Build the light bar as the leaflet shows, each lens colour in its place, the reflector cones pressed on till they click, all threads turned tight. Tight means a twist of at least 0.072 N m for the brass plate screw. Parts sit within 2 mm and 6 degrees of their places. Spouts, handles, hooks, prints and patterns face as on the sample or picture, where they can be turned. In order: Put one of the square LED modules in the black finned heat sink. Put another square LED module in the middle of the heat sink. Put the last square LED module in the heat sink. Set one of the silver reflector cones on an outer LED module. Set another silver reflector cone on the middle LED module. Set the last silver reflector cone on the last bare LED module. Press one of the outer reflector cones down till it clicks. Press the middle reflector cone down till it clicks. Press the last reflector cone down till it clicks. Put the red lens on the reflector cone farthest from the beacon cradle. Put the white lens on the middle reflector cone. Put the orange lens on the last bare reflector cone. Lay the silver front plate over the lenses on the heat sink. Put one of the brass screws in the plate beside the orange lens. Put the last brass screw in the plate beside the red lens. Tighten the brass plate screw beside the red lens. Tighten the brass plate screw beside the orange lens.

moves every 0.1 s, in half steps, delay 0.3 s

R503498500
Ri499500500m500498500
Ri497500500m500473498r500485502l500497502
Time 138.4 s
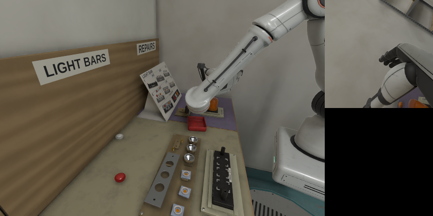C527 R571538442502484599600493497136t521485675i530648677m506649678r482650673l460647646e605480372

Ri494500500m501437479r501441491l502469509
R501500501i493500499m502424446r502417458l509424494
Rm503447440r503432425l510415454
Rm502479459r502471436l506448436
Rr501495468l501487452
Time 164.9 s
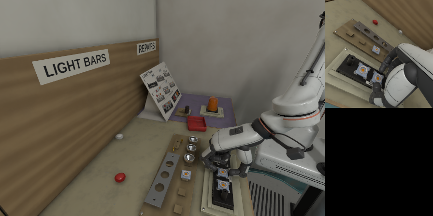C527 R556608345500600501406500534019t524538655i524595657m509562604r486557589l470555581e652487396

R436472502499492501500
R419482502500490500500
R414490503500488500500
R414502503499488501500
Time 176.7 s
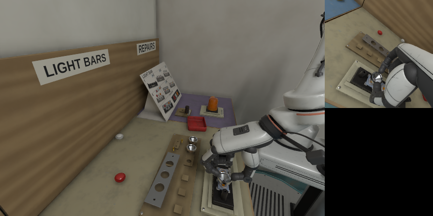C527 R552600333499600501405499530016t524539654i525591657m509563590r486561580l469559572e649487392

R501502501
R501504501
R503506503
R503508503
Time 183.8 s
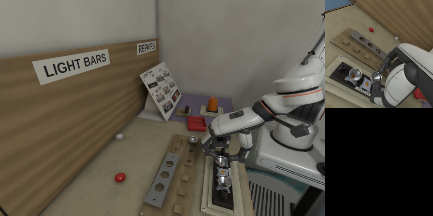C527 R555597346499600501405498530016t524540654i525592657m509564589r486561580l469559573e657486401

hold
R501500501504500501500
R503502503512500505500
R504502501515500508500
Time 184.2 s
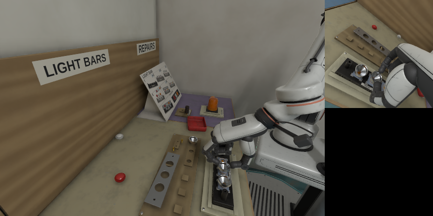C527 R556600345499600501405499530016t524540654i525592657m509564589r486561580l469559573e656486400

R504502501515500508500
R503502503512500508500
R503502503510500507500
R503504503t501504499i500495498r499501499
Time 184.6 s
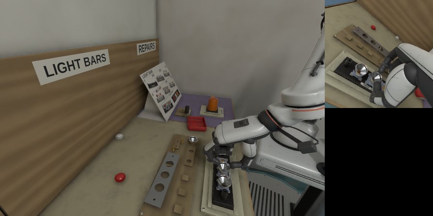C527 R556600346496600507405494530016t524540654i525592657m509564589r486561580l469559573e655486398

R501506501
hold
hold
Rt501503500i501496499
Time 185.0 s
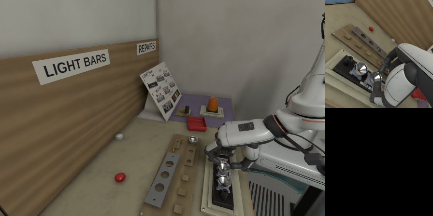C527 R556601346492599515405487529016t524540654i524591657m509564589r486561580l469559573e653487396

Rt500501500i500499500
Rt500499500i500501500l500500501
Rt500498500i500502500l500500501
Rt500497500i500503500l501500500
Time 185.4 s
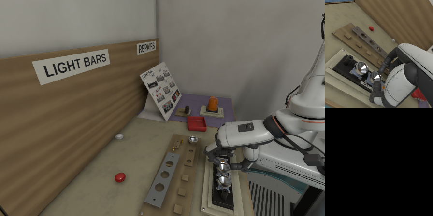C527 R556601346492599515405488529016t525540654i524591657m509564589r485561580l469559572e653487396

Rt499495500i499506500m500499505r500498503l501498503
Rm500499508r500498504l501498504
Rm500499508r500497509l502496505
Rt500499501m500500509r500499506l501499507
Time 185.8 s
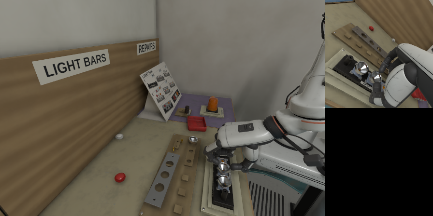C527 R556601346492599515405488529019t524538654i524594657m509564589r485561580l469559573e653487396

Rm500499508
R500496503r500500503l500501504
R499482507r500500503
R494468519499500499500m500500501r500500503l501500502
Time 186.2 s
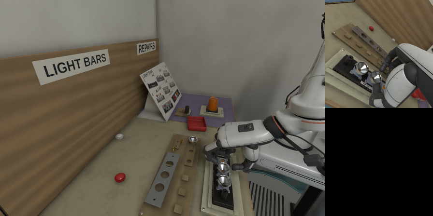C527 R556601346492599515405488529024t524534655i524598657m509562601r485558588l469555581e653487396

R481464548494500497500r500500502
R471470576493500496500r500499502
R466482594491500495500
R465492598490500496500r500499501
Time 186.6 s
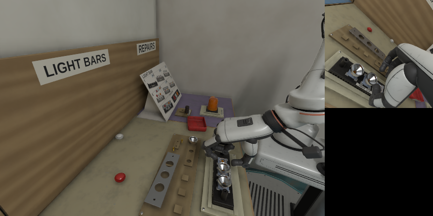C527 R555597349492599514405489529024t524534655i524598657m509561605r486558592l469556584e655486398

R462498601491500498500
R464506599493500496500
R465518595493502496500
R469528588493502499500
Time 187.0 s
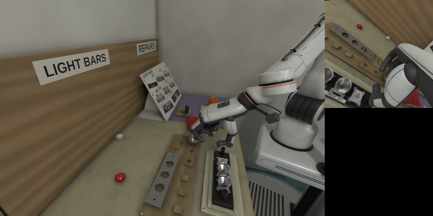C527 R547594371498600506404496529024t524534655i524598657m509561605r486557593l470556584e664486405

R480536560
R492538530500502500500
R499524510
R502508504501500501500
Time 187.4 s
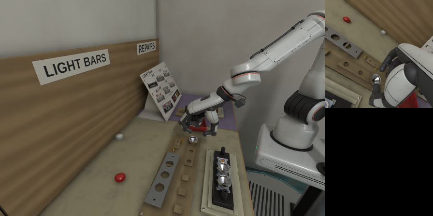C527 R541599387501600500404501530024t524534655i524598657m509561605r486557593l470556584e662486404

hold
hold
R496512502
R492524503
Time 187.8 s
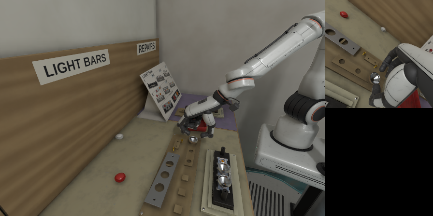C527 R540603389501600500404501530024t524534655i524598657m509561605r486557593l470556584e659486403

R493526505
R499518501
R501508501
hold
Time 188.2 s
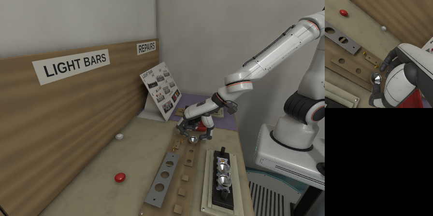C527 R539607389501600501405501530024t524534655i524598657m509561605r486557593l470556584e655486402

hold
Rt500504500i500497500
Rt501506500i501495500
Ri501495500
R501500501t500503500i501495500
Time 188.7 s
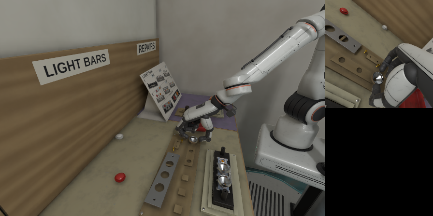C527 R539609389501600501405500530024t524534655i524598657m509561605r486557593l470556584e654486402

Rt499497500i500499500
Rt499499499i500498499m500500499r500500499
Rt500502498i500497498m500500496r500500496l500500496
Rm500500495l501500496
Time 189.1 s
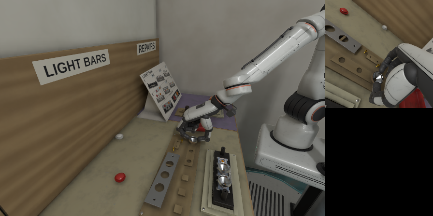C527 R539609389501600501405500530017t524539655i524593657m509561605r486557593l470556584e654486402

Rt501504499i501496499m500500495r500500496l501501496
Rm500500495r500500496l501501497
Rm500500496r500501496l500501497
R501498501t500502500i500497500m500500496r500501496l500501497
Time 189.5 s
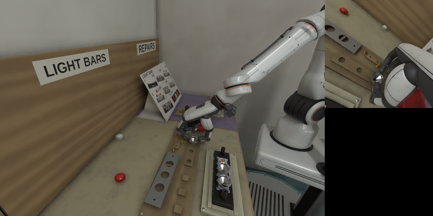C527 R539609389501600501405500530017t524539654i524592656m509562601r486557590l470556581e654486402

R501494501i500498500m500501498r500502498
R501490501i500498499m500501500l501500500
R503480500t500503499i500497499r500501501
R504468496m500500501
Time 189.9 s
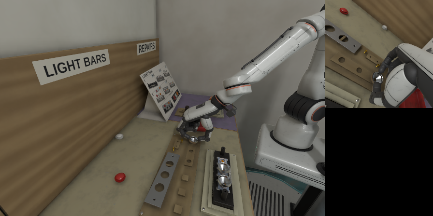C527 R539609390501600501405500530016t524539654i525592656m509562596r486558585l469557577e654486402

R515450481m500500501
R525436463
R540440441
R549456425
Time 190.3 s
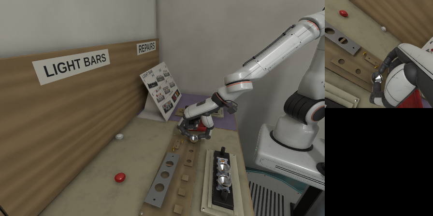C527 R539605389501600501405500530016t524539654i524591657m509563596r486559585l470558577e657486403

R556476418t501503499i501496498m500500499r499500499
R558492415t501504499m500500498r499501498l500500499
R557514417i501495498m500500497r500501497l500501498
R550528427t500505498m500501496r500501497l500501497
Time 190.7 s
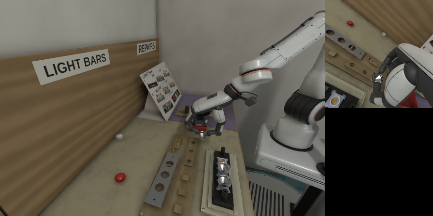C527 R547593378499600501405499530016t524539654i524591657m509563596r486559585l470558577e667486406

R532538453m500501496r500501497l500501497
R515538481m500501497r500501497
R506526497
R503510500t500504499
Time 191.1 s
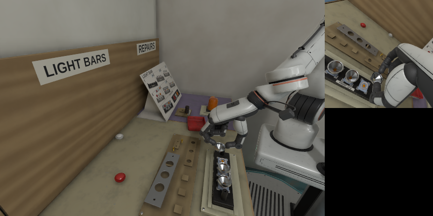C527 R558594360499600502405498530016t524539655i525591656m509563593r486560583l469558575e667486408

R501500501t501505499
Rt500503499i500497499m500500501r499500501
Rm500499503r500499502l501499502
R502500504m500499504r500499504l501499503
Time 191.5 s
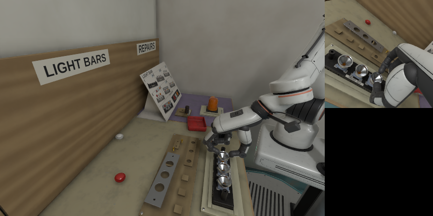C527 R560600357500600501405500530017t524539655i525591656m509564590r486560580l469559573e664486407

R502502504m500499504l501499503
R503506503m500499503r500500503l501499502
R501510501
hold
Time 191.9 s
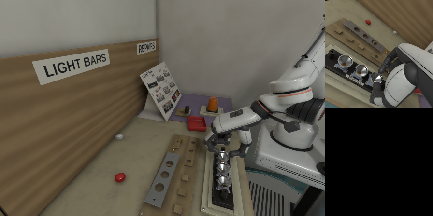C527 R560600358500600501405500530016t524539655i524591657m509563593r486559583l469558575e665486407

hold
hold
Rt500502499i500498499m500500501l500500501
Rt500501500i500499500m500500501l500500501
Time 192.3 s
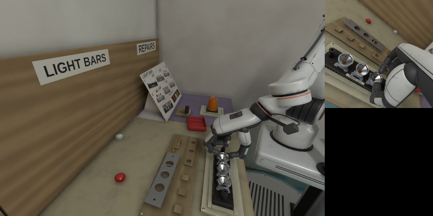C527 R560602358500600501405500530016t524539655i525591656m509562596r486559585l470557577e664486406

Rt500499500i500501500m500500499l500500499
Rt500498500i500502500m500500499l500500499
Rt500497500i500503500
Rt499496500i499506500m500500503r500499502l501500502
Rt500498500m500500506r500498504l501498504
Rm500500507r500498505l501499506
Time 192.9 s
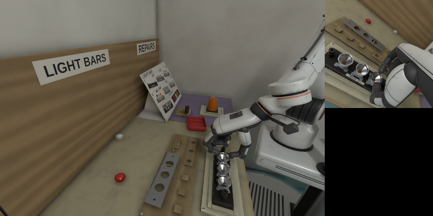C527 R560602358500600501405500530017t524538655i524592656m509562595r486559586l469557577e664486406

Rm500500506r500499504l501499504
R501488501r500500503
R501480501t500501500r500500503l500500502
Rm500500501
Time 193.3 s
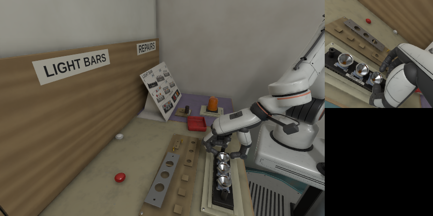C527 R560602358500600501405500530023t523535655i524597656m509562601r486557590l470555581e664486406

R500496503
R500498503
hold
Rt500503500i500497500
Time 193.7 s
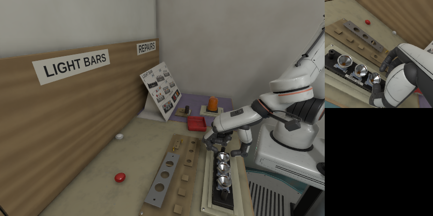C527 R560599358500600501405500530022t523536655i524598656m509562605r486557593l470555584e665486407

Rt501508500i501492500
Rt501511500i502488500
Rt501509500i502488500
Rt500506500i500495500
Rt500504500i500496500
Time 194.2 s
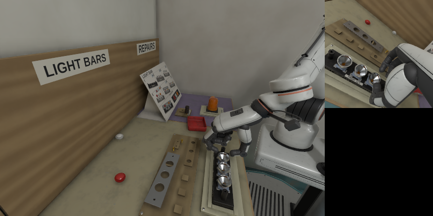C527 R560599358500600501405500530017t524539655i524594657m509562605r486557594l470556584e665486407

Rt500494500i500499500
Rt500497499i501495499m500500498r500500498l501500498
Rt500503500i500498500m499500500r499500500l501500500
Rt500504499i500499499
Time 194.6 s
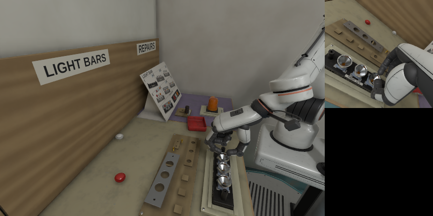C527 R560599358500600501405500530002t525549655i525584657m509562605r486557594l470556584e665486407

Rt500505499i500497499m500500498r500501498l500500498
Rt500499500i500501500m500500501r500500501l500500501
R501500501t500502500i500499500m500501500r501500500l501500500
R501506501t500501501i500502501m500500502r500500502l500500502
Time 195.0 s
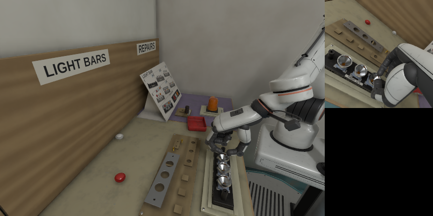C527 R560599358500600501405500530001t525549654i526581656m509561605r486557593l470556584e665486407

R501514501t500501500i500499500r499500500l501500500
R501516501t500501500i500501500m500500501r499500500l500500501
R501514501
R503516503i499501501
R503520503
